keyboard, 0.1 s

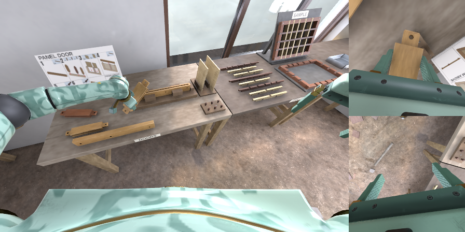R 420 284 185, 0 100 0, -71 0 71, 110. L -256 510 436, -15 92 36, -77 -33 54, 60. Base. Head 0 55. Camera 612, 0 82 57, 100 0 0

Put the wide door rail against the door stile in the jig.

L> r5 w4 i3 q2 l2 x10
